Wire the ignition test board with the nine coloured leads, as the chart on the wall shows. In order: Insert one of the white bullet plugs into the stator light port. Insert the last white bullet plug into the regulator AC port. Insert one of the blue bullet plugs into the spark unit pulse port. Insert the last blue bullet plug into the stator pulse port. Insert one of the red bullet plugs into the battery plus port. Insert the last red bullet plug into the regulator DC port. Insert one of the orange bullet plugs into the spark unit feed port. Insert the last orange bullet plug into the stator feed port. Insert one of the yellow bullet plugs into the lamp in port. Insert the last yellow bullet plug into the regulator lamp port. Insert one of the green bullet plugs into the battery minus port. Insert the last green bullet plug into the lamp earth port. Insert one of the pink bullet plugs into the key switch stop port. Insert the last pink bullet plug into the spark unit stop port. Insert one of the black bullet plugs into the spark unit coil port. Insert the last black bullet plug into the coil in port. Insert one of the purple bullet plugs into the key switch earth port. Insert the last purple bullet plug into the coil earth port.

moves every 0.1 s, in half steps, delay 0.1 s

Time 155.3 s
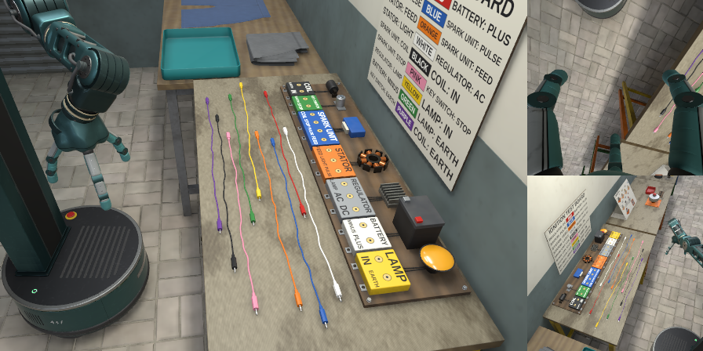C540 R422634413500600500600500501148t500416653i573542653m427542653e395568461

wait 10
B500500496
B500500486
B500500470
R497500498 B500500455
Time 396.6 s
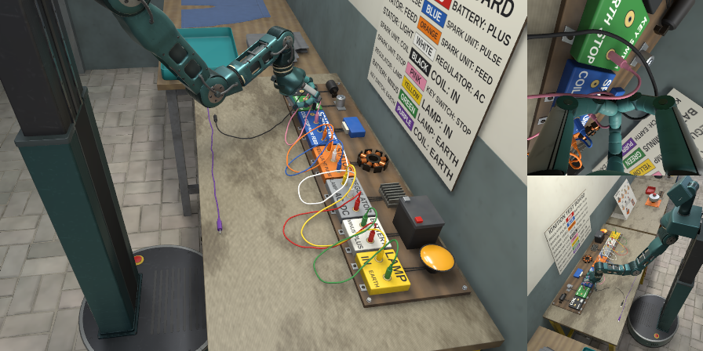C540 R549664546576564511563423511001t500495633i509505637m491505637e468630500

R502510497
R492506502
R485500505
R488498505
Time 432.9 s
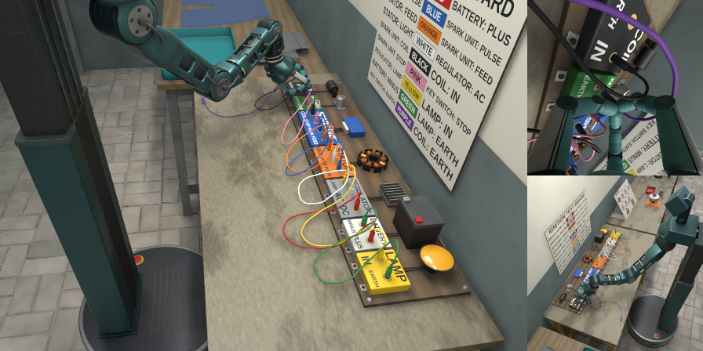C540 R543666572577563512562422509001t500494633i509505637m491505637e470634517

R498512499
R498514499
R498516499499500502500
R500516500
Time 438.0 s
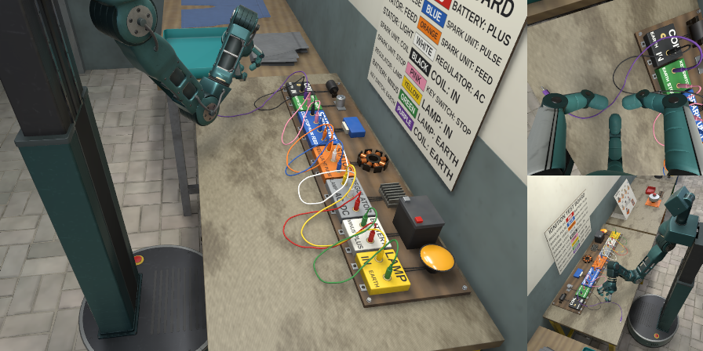C540 R489651567518594529573507432024t500480637i517510637m482510637e461646504

R427514495500514537500
R431518493506518533500
R437520494513522530500
R441524494516522528500
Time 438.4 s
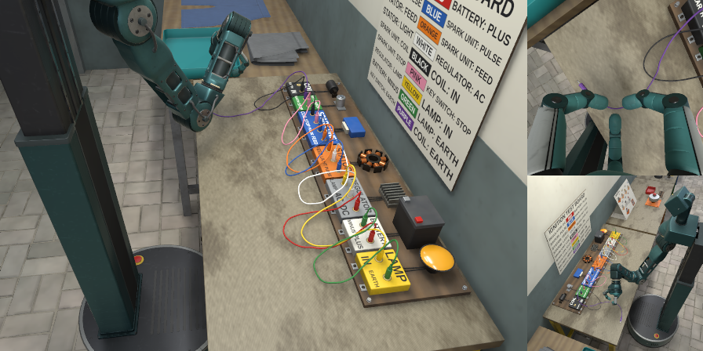C540 R474655566499595532560526424024t500480637i517510637m482510637e455651498

R446528494519522527500
R447534495520522525500
R451542497518522524500
R456550500517522526500
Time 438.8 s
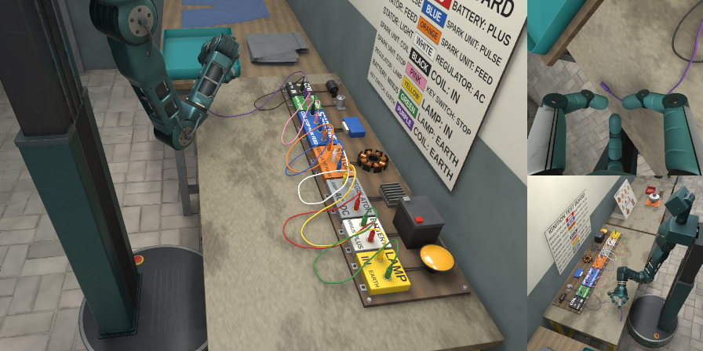C540 R463661566488589545541545421024t500480637i517510637m482510637e444657484

R465558505514518524500
R476564509509514517500
R487552511505508507500
R494528506
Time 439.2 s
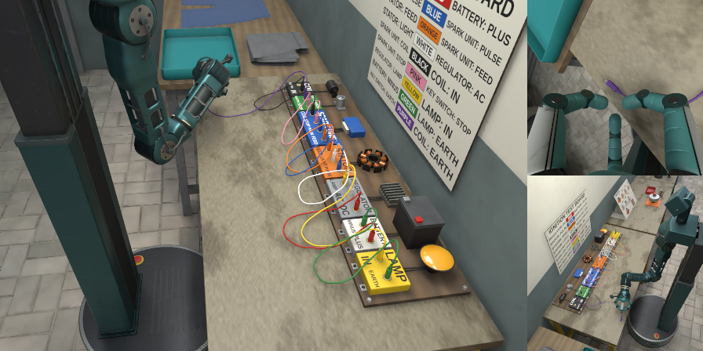C540 R457673568483584552526555421024t500480637i517510637m482510637e436658474

hold
hold
hold
hold
R496514511502500501500
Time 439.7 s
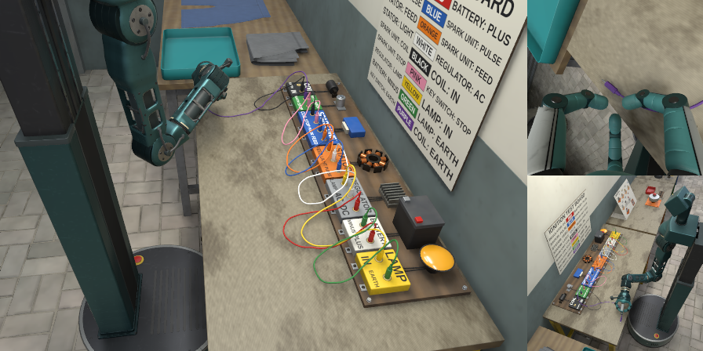C540 R457674568483583553526555421024t500480637i517510637m482510637e435658473

R491528525
R489538528
R490538526
R492536518500502500500
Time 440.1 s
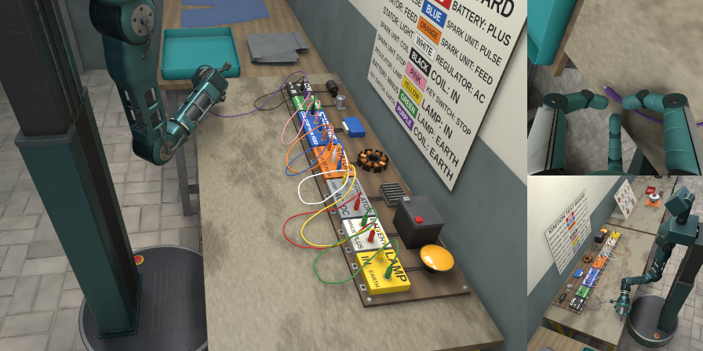C540 R455681573482583553526556421024t500480637i517510637m482510637e435658474

R497528510
R499516502
R500508500
Rt500505500i496498500m504497500
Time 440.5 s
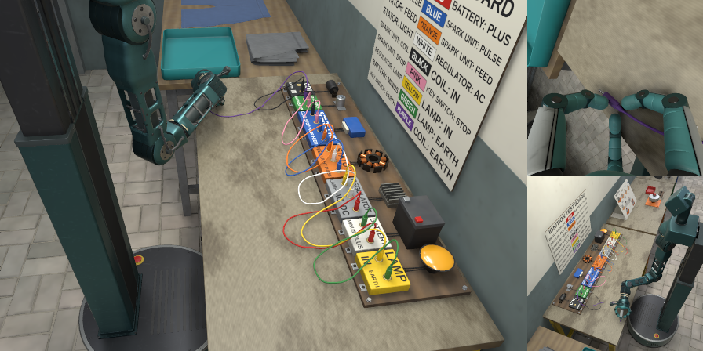C540 R455683574483583553525556421023t500480637i517510636m483510636e435658474

hold
Ri496498500
Rt500504500i496498500m504498500
Rt500504500i496498500m504498500
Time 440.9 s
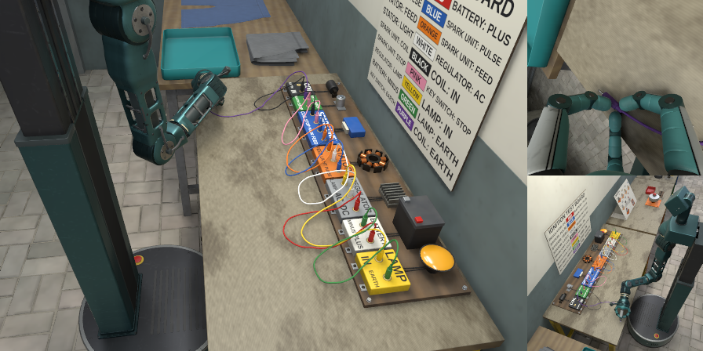C540 R455684574483583553525556421014t500485637i513507636m487508636e435658474

Rt500504500i496498500m504498500
Rt500499500i496498500m504498500
Rt500499500i499500500m501500500
Rt500503497i496498496m505497496
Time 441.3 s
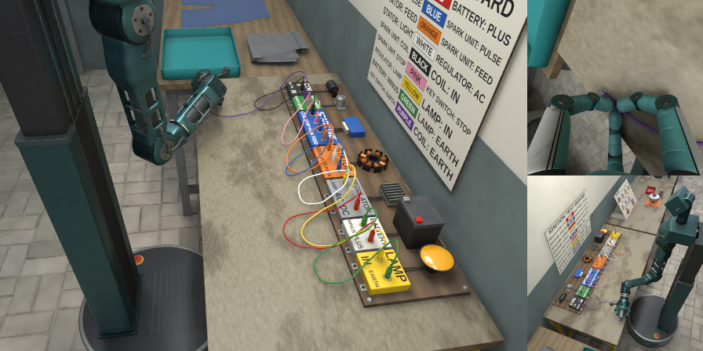C540 R455684574483583553525556421009t500487637i510506637m489506637e435658474

Ri496497496
R500500500t500505498i495497496m506497496
R500492500i494496496m506496496
R500482500i493496495m507496495
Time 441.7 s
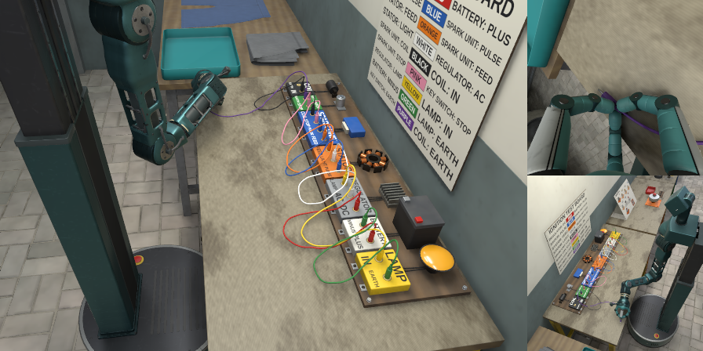C540 R455683574483583553525556421006t500490634i510506636m490506637e435658474

R500472500i492496494m508496494
R500468500t500502499i491495493m509496493
R500466500m509495493
R500474500t500503498i490495492m510495492
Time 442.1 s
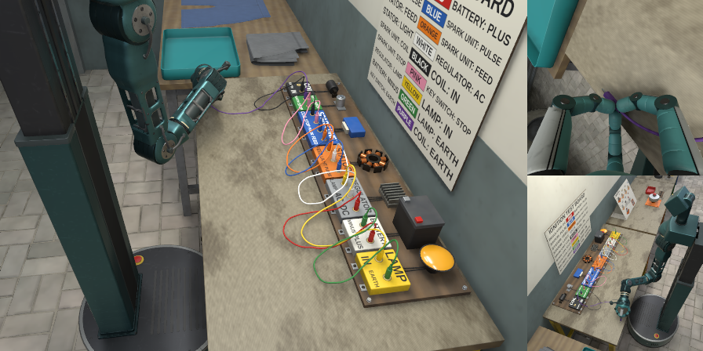C540 R455677575483583553525556421005t500491635i510506636m490506636e436658476

R500486500i489495491m511495491
Rt500504498i488494491m512494491
Ri487494490m512494490
Rt500505498m512493491
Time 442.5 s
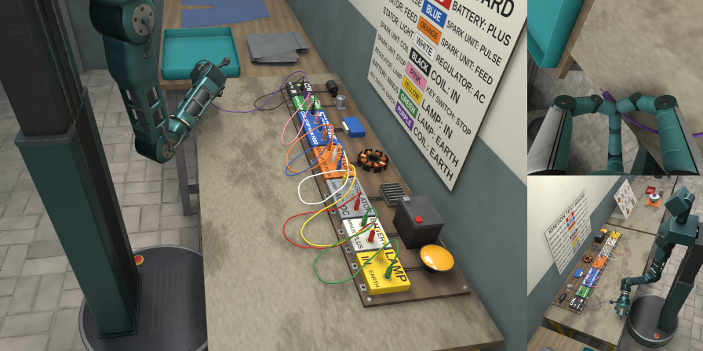C540 R455676575483583553525556421003t500493633i509505636m491505636e436658476

Rt500505497i487493490m513493490
R502486501499496497500t500505497i487492489m513492489
R507462504498490492500t500506497i486492488m514492488
R517442507494484483500i485491488m515491488
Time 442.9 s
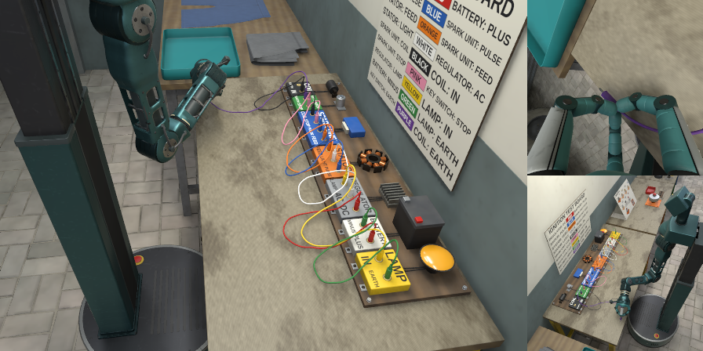C540 R455672575483584552529555422002t500494632i509505636m491505636e438658478

R527436509490480478500t500506496i484491487m516491487
R537436512489478475500
R548440513487476474500t500508495i483490485m517490485
R551448515487474474500
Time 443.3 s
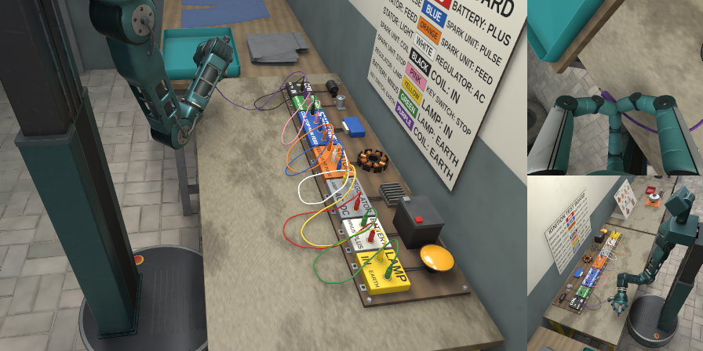C540 R462660577491589544549543424001t500494633i509505637m491505637e447654493

R549458514485474473500
R547466515484474475500
R547472515484474475500
R549474514486474476500
